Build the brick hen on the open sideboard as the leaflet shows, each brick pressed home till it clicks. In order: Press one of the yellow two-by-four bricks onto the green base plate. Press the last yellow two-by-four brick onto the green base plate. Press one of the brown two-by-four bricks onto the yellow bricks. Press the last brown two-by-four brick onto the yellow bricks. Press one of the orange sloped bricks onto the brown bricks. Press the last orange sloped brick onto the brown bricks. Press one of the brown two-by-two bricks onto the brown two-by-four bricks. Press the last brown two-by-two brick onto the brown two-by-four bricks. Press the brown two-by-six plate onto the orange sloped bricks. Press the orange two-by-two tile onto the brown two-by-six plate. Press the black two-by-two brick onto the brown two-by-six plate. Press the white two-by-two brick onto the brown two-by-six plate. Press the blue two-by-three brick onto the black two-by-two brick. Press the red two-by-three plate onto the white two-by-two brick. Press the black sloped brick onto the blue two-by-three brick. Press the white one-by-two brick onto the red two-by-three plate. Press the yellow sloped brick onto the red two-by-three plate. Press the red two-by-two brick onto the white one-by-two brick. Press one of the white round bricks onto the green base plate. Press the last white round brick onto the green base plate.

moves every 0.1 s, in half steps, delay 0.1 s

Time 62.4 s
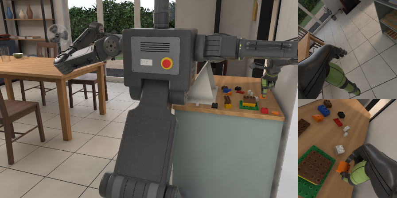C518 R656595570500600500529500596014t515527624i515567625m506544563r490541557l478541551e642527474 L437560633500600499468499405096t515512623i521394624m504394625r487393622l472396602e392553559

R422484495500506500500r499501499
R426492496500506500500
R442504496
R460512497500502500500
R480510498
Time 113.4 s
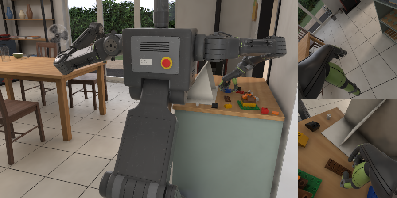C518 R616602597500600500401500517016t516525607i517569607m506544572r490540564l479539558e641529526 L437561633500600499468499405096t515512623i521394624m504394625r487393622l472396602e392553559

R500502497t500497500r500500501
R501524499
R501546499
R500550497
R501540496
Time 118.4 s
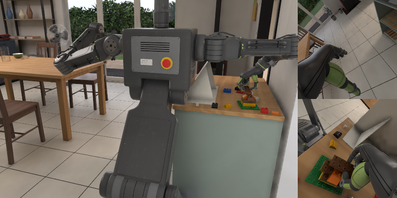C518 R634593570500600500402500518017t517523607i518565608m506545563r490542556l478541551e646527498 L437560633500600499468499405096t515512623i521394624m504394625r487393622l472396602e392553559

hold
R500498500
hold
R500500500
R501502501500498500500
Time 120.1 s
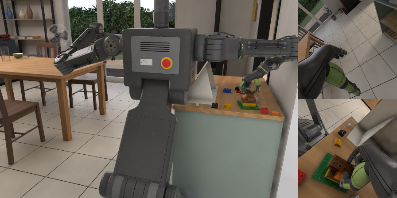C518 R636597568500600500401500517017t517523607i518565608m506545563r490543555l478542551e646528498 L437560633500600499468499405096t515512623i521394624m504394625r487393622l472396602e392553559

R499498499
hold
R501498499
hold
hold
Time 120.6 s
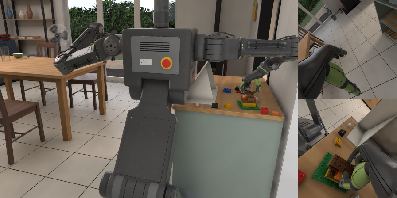C518 R636597568500600500401500517017t517523607i518566608m506545563r490543555l478542551e646528498 L437560633500600499468499405096t515512623i521394624m504394625r487393622l472396602e392553559

hold
Rt499502498i501494497
R499496499t499501499i500498499
Rt500499500i500501500
R500494500t500497500i500503500
R500488500t500495501i500504500
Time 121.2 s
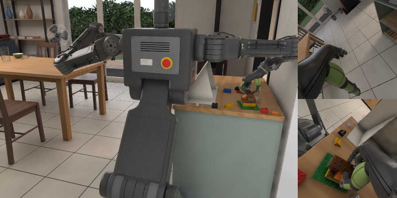C518 R636596568500600500401500517017t516523607i518566608m506545563r490543555l478542551e646528498 L437560633500600499468499405096t515512623i521394624m504394625r487393622l472396602e392553559

R501484499t500497500i499506500m500500502r500499501l500499501
R503484500t500501500i499504500m500499506r500499502
R504488501t500502499m500498507r500498506l501498505
Rt500502499m500499507r500499504l501499504
Rm500500506r500498507
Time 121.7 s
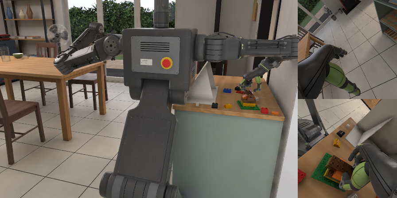C518 R637593568500600500401500517021t517521607i517572608m506543569r490542559l478540554e646527498 L437560633500600499468499405096t515512623i521394624m504394625r487393622l472396602e392553559

Rl500500505
Rr500499505
Rt501506500i501494500m500500501
Rt500508500i500496499
R501498499t501509497i502491496m500500498r500500498l501500499
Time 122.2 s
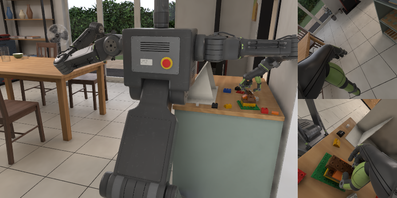C518 R637593568500600500401500517017t517524606i517569608m506544574r490540566l478539559e646527498 L437560633500600499468499405096t515512623i521394624m504394625r487393622l472396602e392553559

Rt500507500i500495500m500500501r499500500l501500500
Rt500505500m500500501
R499500499t500500501i500498502r500500501
Ri500497501
R499506499t501500500
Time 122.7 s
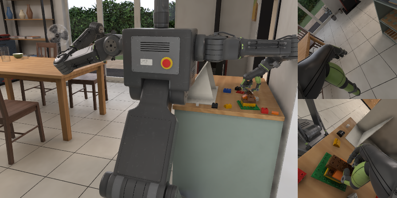C518 R637594568500600500401500517006t517532606i518563608m506543574r490540566l479539559e646527498 L437560633500600499468499405096t515512623i521394624m504394625r487393622l472396602e392553559

R500510497t501504498i501494497m500500499r500500499l500500499
Rt502513495i503487493m500500497r500500497l500500497
Rt501515492i503485491
Rt499498502i499504502m500500501r500500501l500500501
Rt499493503l500500502
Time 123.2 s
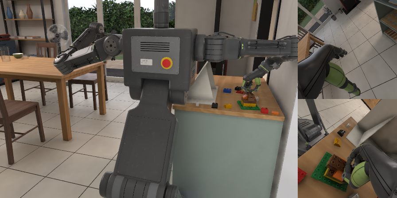C518 R637595568500600500401500517000t519540603i521552603m506543572r490540563l479540557e646528498 L437560633500600499468499405096t515512623i521394624m504394625r487393622l472396602e392553559

R499500499t499493504
R499504499
R497510497i499502501
R497514497i499502502
R498518496
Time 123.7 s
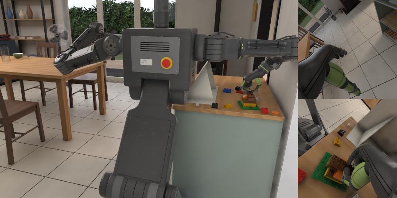C518 R636596568500600500401500517002t518534605i518559606m506543574r490540566l479540559e646528498 L437560633500600499468499405096t515512623i521394624m504394625r487393622l472396602e392553559

R498524496t499498502i499503503
R497528495
R497530495t499498503i499504504
R498532493t499498504i499505505
R498532493i499506505
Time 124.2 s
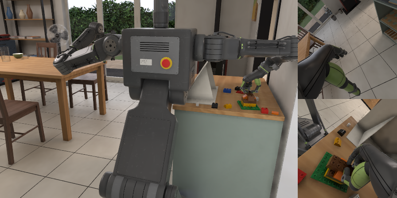C518 R636596568500600501401500517001t518534604i519558605m506543574r490540566l479540559e646528498 L436560632500600499468499405096t515512623i521394624m504394625r487393622l472396602e392553559

R498534493i498507506
Rt498497505
Ri498508507
hold
Rt498496506i497509508
R503500500500500500500t498489505i497517507
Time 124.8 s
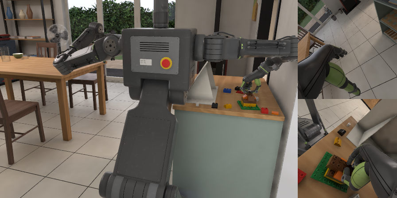C518 R636597568500600501401500517001t518534605i519558605m506543574r490540566l479540559e646528498 L436560632500600499468499405096t515512623i521394624m504394625r487393622l472396602e392553559

R503494500497498500500t496479505i495530505
R500492497499500499500t496478501i496525501
R492484488501510499500t499488499i500505496
R487476478504522498500t501500497i501493497
R483482471504530498500t502505498i501492498
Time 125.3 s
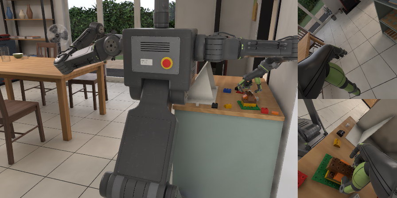C518 R636594567501600500402501522035t514513609i515582609m506543574r490540566l479540559e646528496 L437560633500600499468499405096t515512623i521394624m504394625r487393622l472396602e392553559

R483490468503534497500i501496499
R483494468503536497500
R485494468503536497500
R491494468504536498500
R498494466503536500500
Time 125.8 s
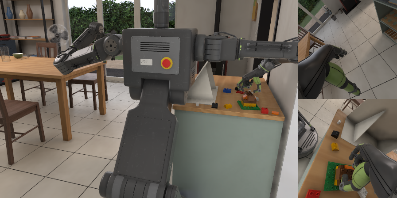C518 R632592559504600502415502552027t516518607i516576608m506543574r490540566l479540559e643528477 L437560633500600499468499405096t515512623i521394624m504394625r487393622l472396602e392553559

R508494467501536499500
R515496471501536496500
R521496473501536496500
R526496477503536497500e475504456
R527498481503536497500e478506462
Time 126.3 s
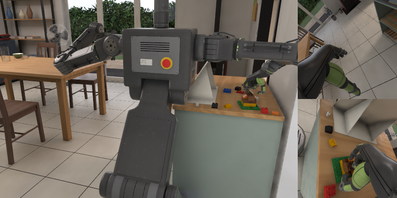C518 R635590550507600502438503578027t516518607i516576608m506543574r490540566l479540559e637527461 L437560632500600499468499405096t515512623i521394624m504394625r487393622l472396602e392553559

R527500481500536497500e480504466
R527500481500536497500
R529502483501536496500
R527504484501536496500
R529504486501538496500
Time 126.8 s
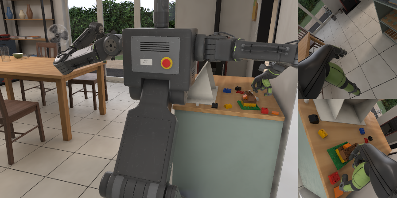C518 R643591545511599501468503595027t516518607i516576608m506543574r490540566l479540559e631528452 L437560632500600499468499405096t515512623i521394624m504394625r487393622l472396602e392553559

R529508486501538496500
R529510488501536496500
R529514488500536497500
R528518490500536497500
R526520491501536496500e500506497
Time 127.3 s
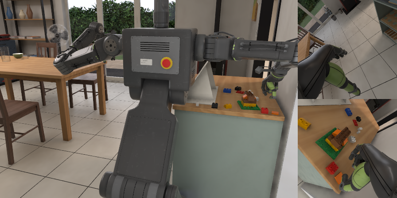C518 R651594542513599497502503600027t516518607i516576608m506543574r490540566l479540559e628526448 L437560632500600499468499405096t515512623i521394624m504394625r487393622l472396602e392553559

R525518493501536496500
R525520493501538496500
R525522493498538496500
R521524495498536496500
R515524498500534497500
